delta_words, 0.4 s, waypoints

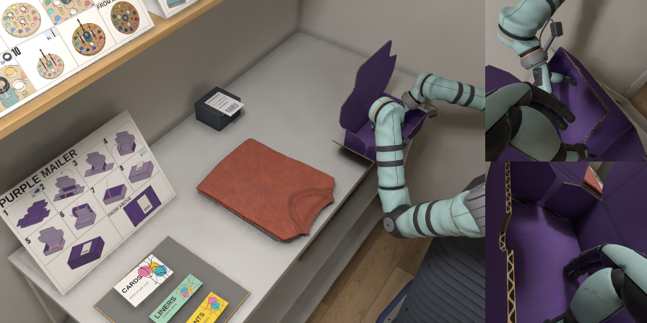R 486 1126 1219, -1 100 1, -100 -1 -9, 69, tips 13 -2 105, 17 80 105, 4 80 105. L 421 1022 1069, -12 99 8, -56 0 -83, 28, tips 12 -19 104, 18 -59 105, 3 -60 105. Base. Camera 1140, 0 72 69, 100 0 0

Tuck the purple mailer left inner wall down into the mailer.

R right 1 down 11 tipright 1 open 2t502502501i500500500m499508501 L right 10 down 18 near 46 tipaway 8 ccw 2 tipleft 9 open 2t500501500i500499500m500499500 B500500500
